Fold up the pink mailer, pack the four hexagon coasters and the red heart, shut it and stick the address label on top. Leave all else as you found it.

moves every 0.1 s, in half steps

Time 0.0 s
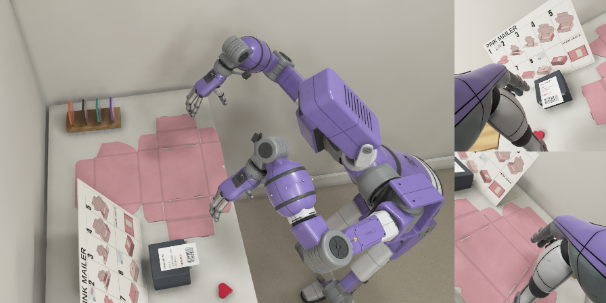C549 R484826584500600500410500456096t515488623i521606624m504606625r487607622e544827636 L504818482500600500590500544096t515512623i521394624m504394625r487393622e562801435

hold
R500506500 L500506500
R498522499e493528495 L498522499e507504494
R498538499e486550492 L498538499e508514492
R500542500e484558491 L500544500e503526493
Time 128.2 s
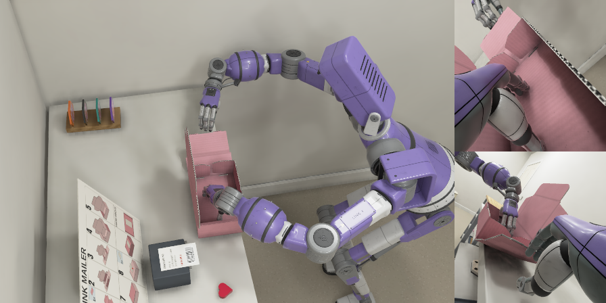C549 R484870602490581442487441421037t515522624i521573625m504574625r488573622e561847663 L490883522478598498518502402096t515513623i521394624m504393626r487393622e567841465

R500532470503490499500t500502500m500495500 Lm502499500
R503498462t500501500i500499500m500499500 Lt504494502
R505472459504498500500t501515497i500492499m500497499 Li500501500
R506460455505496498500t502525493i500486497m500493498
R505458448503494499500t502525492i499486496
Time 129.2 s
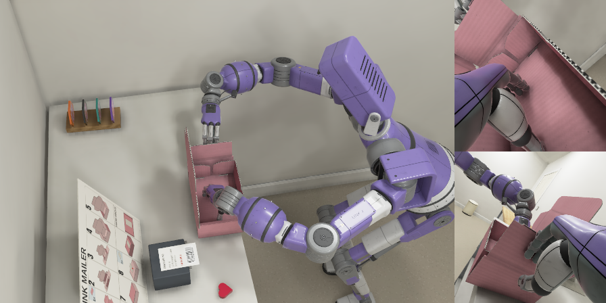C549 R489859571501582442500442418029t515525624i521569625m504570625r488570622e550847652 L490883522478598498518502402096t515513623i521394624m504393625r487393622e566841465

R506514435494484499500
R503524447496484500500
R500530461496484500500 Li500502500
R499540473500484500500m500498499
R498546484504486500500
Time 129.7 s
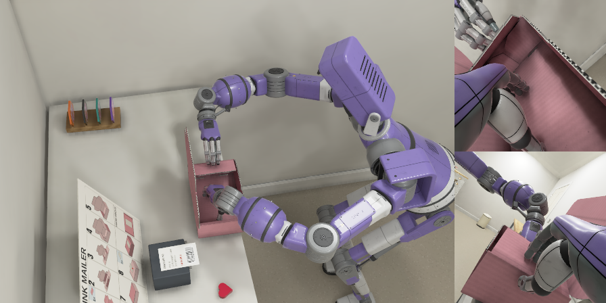C549 R490866560509580440512440421030t515525624i521569625m504571626r488570622e544850641 L490883522478598498518502402096t515513623i521394624m504394625r487393622e566841465

R497548492504492500500 Lt505492503
R497548501500496500500m500497500 Li500504502
R498546504498498499500 Li501505502m502500501
R498546506496500498500 Li501506502
R496546505m501496500r500499499 Lt505492502i501507501
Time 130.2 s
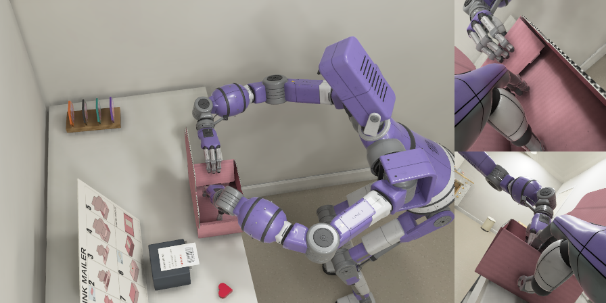C549 R490876560511578438514437423032t515525624i521571626m504571626r488572622e544855637 L490883522478598498518502402096t515513623i521395624m504393625r487393622e566841465

R495540507499502497500i500497500r500498499e503510499 Li500507502
R498530506i500496500r500497499 Li500508502
R497526507m500496499r500497499 Lt505491503i500509503
R497528507r500496499 Li500510503
R495534507i500495499 Li500511503
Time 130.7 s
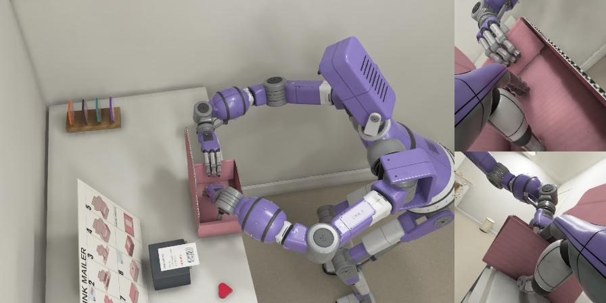C549 R490880560511577437514436424032t515525624i521573626m504570626r487572621e544857636 L490883522478598498518502402096t515512623i520396625m504393626r487393622e566841465

R497534507i500493499m500495498r500495500 Lm501501500
R497532507i500494499m500496498r500498500
Rt501504499i500494499r500499500 Lt506492502i501511502
Rt501509498i500491498m500494498r500497499
Rt501514497i499487498m500492498 Li502511502
Rt502517496i499485498m500491498 Lt507491503i502511503
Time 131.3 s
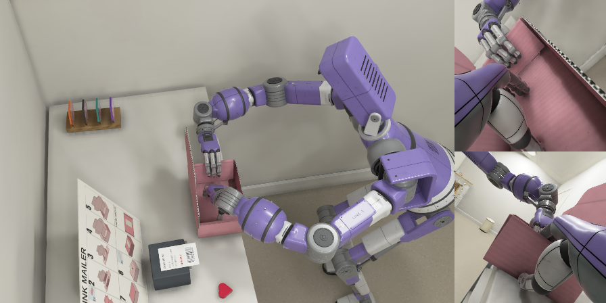C549 R490880560511577437514436424028t515529623i521573625m504571626r487573622e544857636 L490883522478598499518503402096t514513622i520397625m505394625r487393622e566841465

Rr501496499 Lt507490503i502512503m499500500
hold
Rt501513496i500488498m500492498r501497499
R499522502506500501500t501506498i500494499m500496499r500498500
R502510496513500501500t500499500i500501500m500499500r499500500 Lt507490503
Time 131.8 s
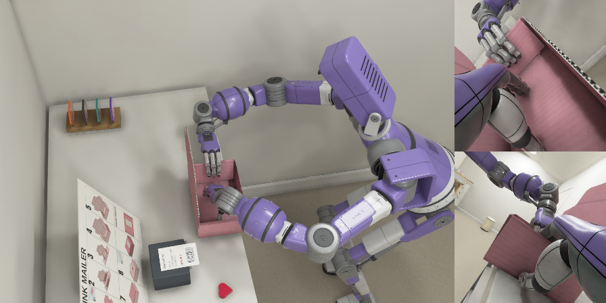C549 R490880560511578439515438423027t515530623i521572625m504571626r488573622e544856636 L490883522478598499518503402096t515513623i520397625m504394625r487393622e566841465

R502504490523502503500m500501500r499501500 Li502511503
R503500488531502505500r500501500 L501524498t506489503
R502500490534500506500
R500502489536500507500
R500504491536500507500t501503500m500498500e487458490 Li502510502
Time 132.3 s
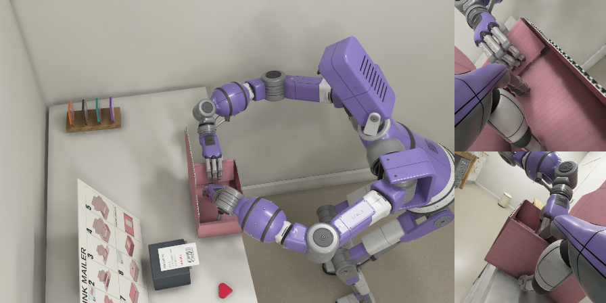C549 R491880558507593463516463409033t514526624i521574625m504573626r487574622e542848636 L490883522478598499518502402096t516513623i521398625m504394625r487393622e566841465

R500506491536500507500t502504500r500499500e485456485 Lt506490503
R500508491539500506500t502505499r500498500 Lt505490502i502509502
R500508491539500506500m500497499 Lt505491502i502510502
R499508493528500506500t502505499
Ri500498500 Lt505492502
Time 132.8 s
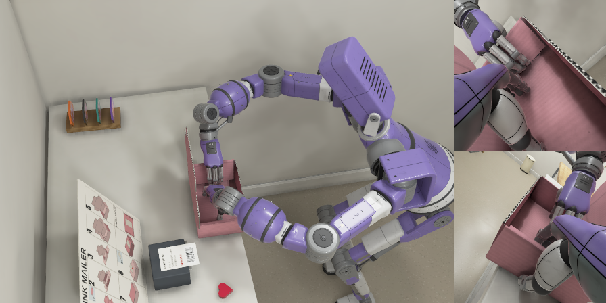C549 R491882558501600495518495402031t515527624i521574625m504572626r487572622e538838630 L490883522478598499518503402096t516513622i521397625m504394625r487393622e566841465

Rt502506499i500497500 Lt505493502i502511503
Ri500496500 Lt505494502
R499504497500500500500t502506499 Lt504495501
Rt502507498i500497500 Li501511502
Rt501506499m500497499r500496500
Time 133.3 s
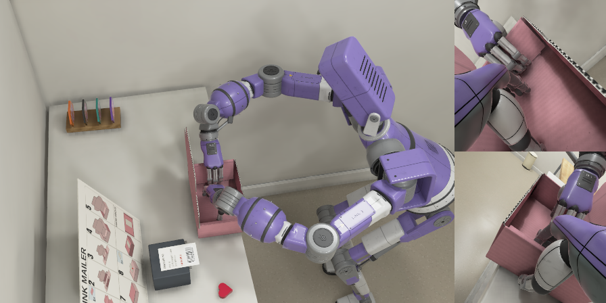C549 R491882558500600496518496402029t515527624i521571625m504571625r487572622e538838630 L490883522478598499518503402096t515514622i521398625m504394625r487393622e566841465

R496504498t502518495i500491498m500494498r500495500
R496502500t503529489i500484496m500491497
R495502502t504532487i499483495m500491497r501494498
Rt504532487i499484495m500491497r501494498
R496502500i499484495
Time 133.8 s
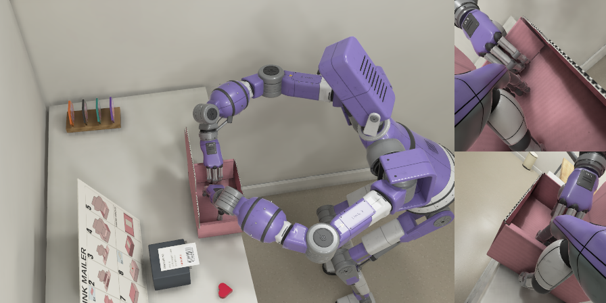C549 R490882558501600497518497402020t515531623i521566624m504567624r488567621e538838630 L490883522478598499518503402096t515513622i521397625m504394625r487393622e566841465

R496502500
R496500498t503527488
R496500498r500497500
Rt503527488i500486496m501493499
R496498498
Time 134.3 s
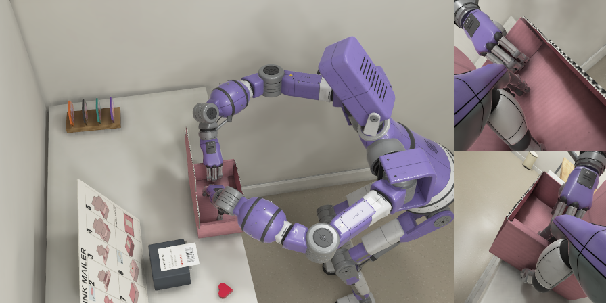C549 R490882560501600497518497402012t515536622i521562623m504563623r488563621e538838631 L490883522478598499518503402096t515513622i521398625m504394625r487393622e566841465

Rm500493499r500496499
R499498497t503526488i499489496m500494498
R499498497i499488496m500494498
R496498498i499487496m500493498r500498500
R496498498t503525488i499486495
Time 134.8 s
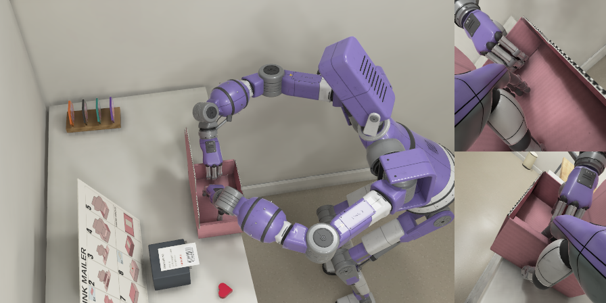C549 R490882560501600497518497402004t516541622i521559624m504560624r488561620e538838631 L490883522478598499518503402096t515513622i521398625m504394625r487393622e566841465

R497498501t503525488i499485494m500492497 Lt503495501
Rt503526488m501491497r500497499
R497498503i499484494m501491496
hold
R496500505
R495500507
hold
R495500507t502525488i500483493m500489495r501496499
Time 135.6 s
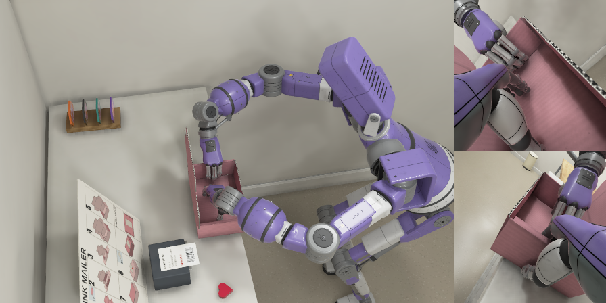C549 R490882561501600496518496402004t515542622i520560625m504560625r488561621e538839631 L490883522478598498518502402096t515513622i521398625m504394625r487393622e566841465

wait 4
Lt504495501
Rt502524488m501488494r500495498
hold
Rt501517492i500488495m500491496r500496499
R496498505t500505498i500496499m499497499r500499500
R497494503t500499500i500501500m499501500r500501500
R497490503t500499500i500501500m500501500r500502500
R496478500t500498500i500501500m500502500r501502500
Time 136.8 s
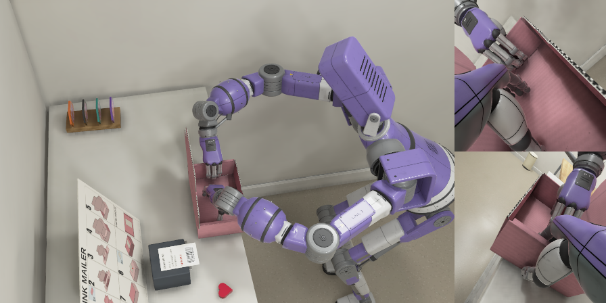C549 R490881561501600496518496402008t515540623i520563625m504563625r488563622e538838632 L490883522478598499518503402096t515513622i521398625m504394625r487393622e566841465

R495448502505502504500t500498500i500501500r501502500
R494422504506500507500t500491501i500506500m500506500r500506500e498450499
R496416505504500506500t500484501i500513499m501511499r500507500
R495428507t500484501i500515499m501513499r499511500
R495460515i500508500m500508500r500507500
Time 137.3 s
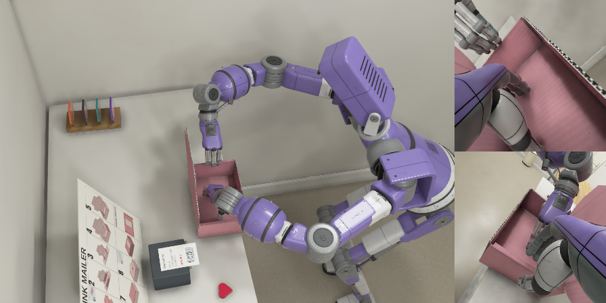C549 R489862563496600499517500402037t515524624i520577625m505575625r488573622e538828631 L490883522478598499518503402096t515513622i521398625m504394625r487393622e566841465

R494488524t500494501i501500501m500500501r500503500
R494510519i501495501 Li502511503
R496520509m500497500
R497522501i500498500
R496520498 L501516498
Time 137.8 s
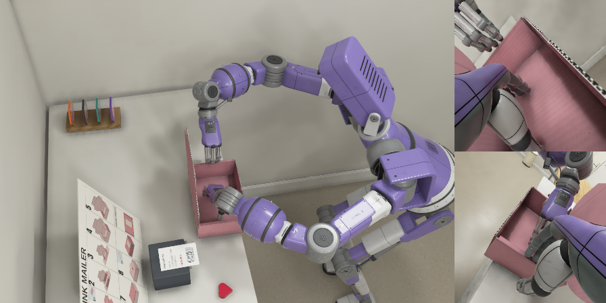C549 R489864566497600499518499402038t515520625i521572625m504573625r488574622e539829633 L490883522478598498518502402096t515513622i521398625m504394625r487393622e566841465

R497520501 L501482498i502510502
R497524501 L503446499e499466497
R497524503 L511420494t499501501i500498500
R497522503i499503501 L524414484t497503500i499489498
R497514503 L536424477t497503500i498488497
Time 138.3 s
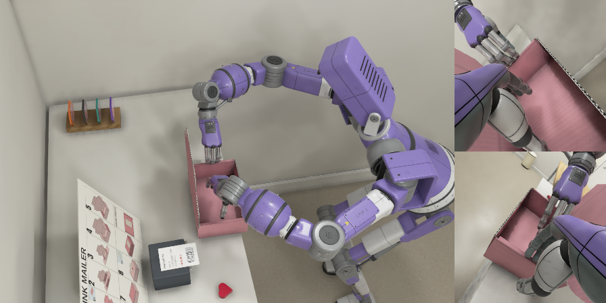C549 R489864566497600497518498402037t515520625i521572625m504573625r488574622e539830634 L495866520479598498518502402096t517511623i522401626m504394625r487393622e568833462

R497504501 L545432472
R496488498i500503501 L548434469t499501500i499495499
R498474495e499478493 L545440472e532470470
R502478496i501500500 L527464483
Ri500499500 Li500499500
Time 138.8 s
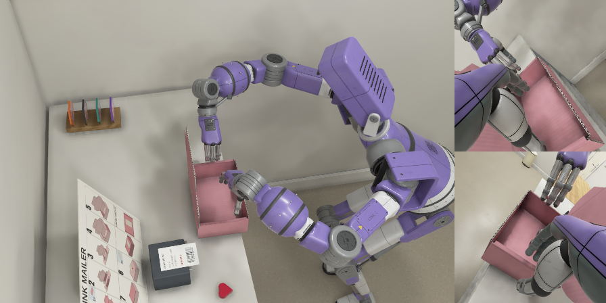C549 R489860565497600499518500402039t515520625i521574626m504573625r488574622e539827633 L505852513479598498518502402096t516512623i521395624m504394625r487393622e576827454

hold
L499502502
hold
hold
R500496500500502500500 L500500500500498500500
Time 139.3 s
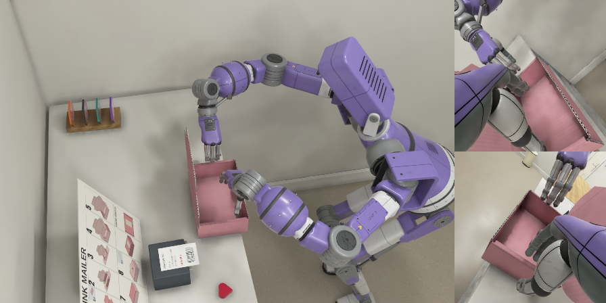C549 R488860565497600499517500402038t515520625i521574626m504573625r488574622e539827633 L505852513479598498518502402096t515512623i521394624m504394625r487393622e576827454

R510476498498510499500t500495500i500505500m500506500r500505500 L506500501503486497500
R519456495495518496500t500489500i500511500m500511500r500511500 L515498500509474495500
R521460492493528495500t500484500i500516500m500516500r500514500 L515498500513468495500
R517480490493534495500t500482500i500518500m500517500r500517500 L507498499514468493500
R514492489492536494500t500481500i500517500m500518500r500516499 L503498499514466493500
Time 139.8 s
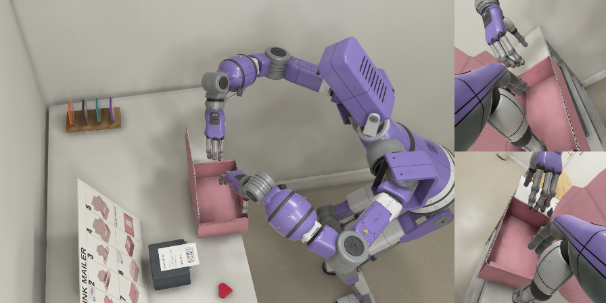C549 R493852563500600495494495400075t515502625i521593626m504592626r488591622e541824639 L507852513484599503543509410096t515512623i521394624m504394625r487393622e580827450

R512494488492536492500t501482498i500513499m500517500r500518500 L502498501511466494500
R512496488492534492500i500509499e515488526 L503498499511468494500
R512496488492536494500i500505498r500507500e515488526 L503498497514468493500
R512498488492536494500e515496526 L503500497514466493500
R512500488492536494500e513496521 L503500499513466495500e518496488
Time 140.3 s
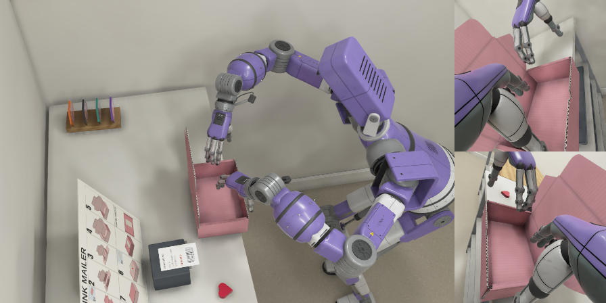C549 R496851559503599487460489409096t515488623i521605624m504606626r488606622e545823646 L508851513489599510569515430096t515512623i521394624m504394625r487393622e585827447

R512496488492536494500i500501500e512490518 L501496498513466495500
R513496486492536494500e511490516 L503498499512466492500
R512500488492536494500e510490513 L503502497512466492500
R512500488492536494500e508486508 L502502496513466495500
R512500488492536492500 L503502499513466495500
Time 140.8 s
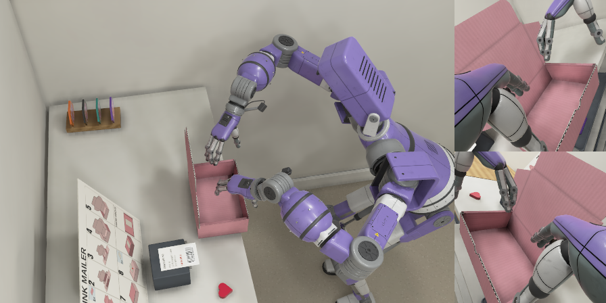C549 R499851556502598479431486429096t515487623i521606624m504606625r488606622e548820649 L509851513490598519589517458096t515512623i521394624m504394625r487393622e589825444

R512504488492536492500 L503504499512466492500
R511508485492536494500 L501510498512466492500
R510516487492534494500 L501518498511468494500
R507538488493530495500 L501538498511470496500
R502562490495524496500 L496560498509476495500
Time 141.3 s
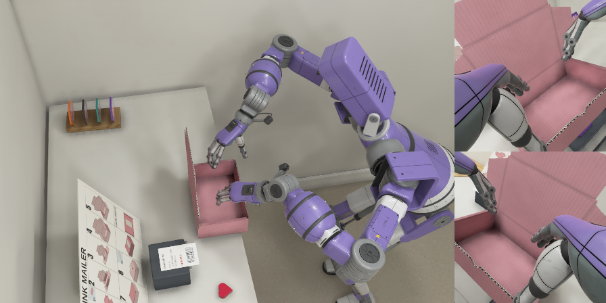C549 R502857552499596472412486454096t515487623i521606624m504606625r488606622e548819649 L509857513489596526598515488096t515512623i521394624m504394625r487393622e590827443

R492582492497514497500e490530493 L486578496505488498500e497524501
R481586494e491532492 L479584498
R467564495 L467562496500500500500
R456534496 L456534496
R444514499 L444514498
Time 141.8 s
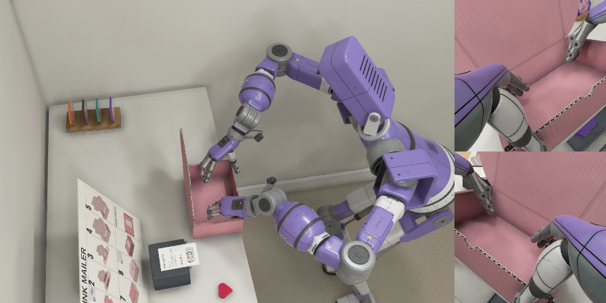C549 R493873550500596471410487458096t516487623i521606624m504606625r488606622e545827646 L500873512489596527599514491096t515512623i521394624m504394625r487393622e587833445

R435502500 L436502501
R432500501 L434500502500498500500
R432500501 L432500501
R431500503499498502500e488500473 L432500501
R431500503e486500468 L434500502499498502500e460498537
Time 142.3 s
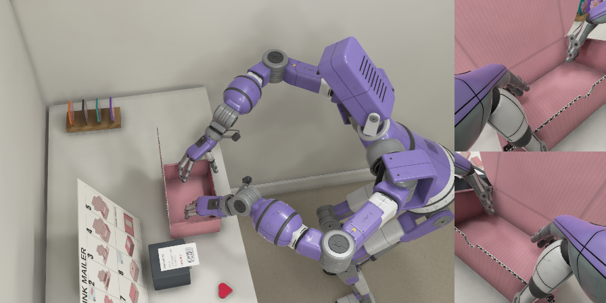C549 R475873551500596471411487457096t516487623i521606624m504606625r488606622e541828638 L482873513490596527599513492096t515512623i521394624m504394625r487393622e575834454

R434500502e485506463 L436498503e461496540
R434500502e484510456 L434498502e459498543
R434500502500500500500e484510452 L435502500
R438494502 L441494501
R471466502 L472464503499498502500
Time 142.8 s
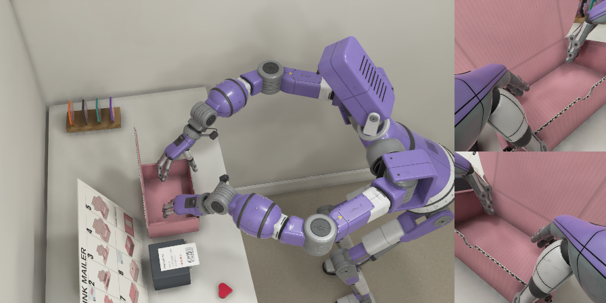C549 R458872552501596471411487456096t516487623i521606624m504606625r488606622e537830626 L466872513489596527599513493096t515512623i521394624m504394625r487393622e564833467

R507432505 L507432505
R516404503 L518404503
R510404502 L513406501
R502438501 L504438502
hold
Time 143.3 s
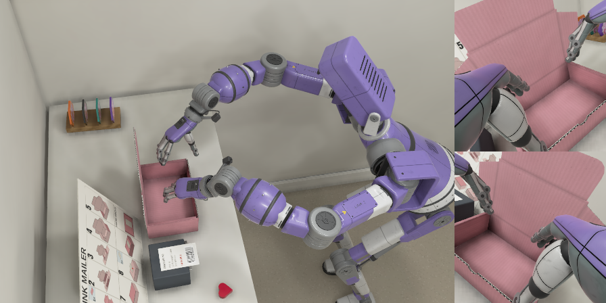C549 R460852552500596471411486457096t516487623i521606624m504606625r488606622e537821626 L468852514488596526599514493096t515512623i521394624m504394625r487393622e564825467

R500500500
hold
R502498505t500503501i500498501m500498500r500498500e502490505 L506498496t500493501i500502501m500503500r500503500
R506486535502502501500t499508502i500492502m500492500r500492500 L533486479501496498500t500488501i500508501m500508500r500509500e524484469
R512476568504504502500t499512501i500489501m500488500r500489500 L562476462499488497500t500485501i500511501m500512500r500512500
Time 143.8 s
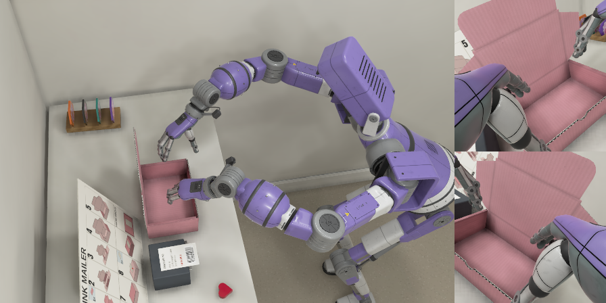C549 R461851558499596472410487457094t515492624i521601626m504601625r488601622e539820629 L473850511488596526599513496089t516503624i521400626m504399625r487399622e567823464

R506482586504508500500t500511501i500487501m500488500r500489500 L578482455495482496500t499487500i500513500m500512500r500511500
R492494595507510499500t500511500i500490500m500488500r500489500 L585496454494476493500t499495500i500511500m500512500r500511500
R484502593509510500500t500510500i500490500m500488500r500489500 L583506453493474491500t500495500i500504500m500505500r500510500
R481502594509512500500t500511500i500491500m500488500r500489500e517496536 L584508452494472489500t500497500i500505500m500505500r500504500e533496475
R484500593509512500500t500510500i500491500m500488500r500488500e517494531 L585506454496472489500t500495500i500501500m500500499r500503500e558490462
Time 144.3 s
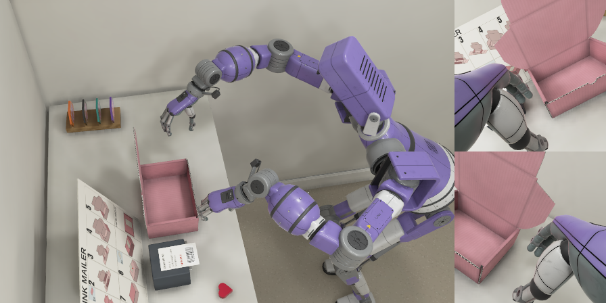C549 R459849583497598478407489466059t515509625i521584626m504582626r488584622e544819642 L495850498489598518598507519066t515493624i521413625m504412625r487413622e582821450

R483502595509512500500t500510500i500490500m500488500r500488500e516498529 L588506453495472491500t500489500i500505500m500502500
R483504595509512500500t500510500i500489500m500489500r500488500e515502526 L586504452493472491500t500499500i500501500
R484500593510510502500t500509500i500493500m500495500r500495500e512496523 L583504453493474491500t501493500i500505500m500504500
R483502595511510500500t500508500i500493500m500496500r500495500 L586506452493472491500t500505500i500499500m500502500
R482502592509512500500t500507499i500493499m500496499 L583506453493472491500i500499500
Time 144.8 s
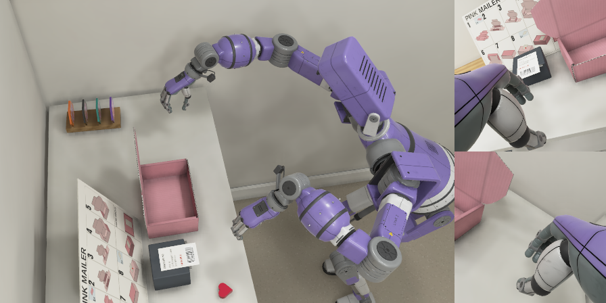C549 R455850609495599487404492475033t515522625i521571626m504570626r488571622e548819649 L519851485492599510590503544057t515488625i521416625m504415625r487414622e599820440

R482504592508512501500t500501500i500497500m500499500 L583506453494472489500i500498500
R484502593508512501500t500501500 L583504453494472489500
R484502593509512500500m500501500 L583504453493472491500
R484502593509512500500i500501500 L583504453493474491500
R482502592510512502500e500492496 L585506454494474489500
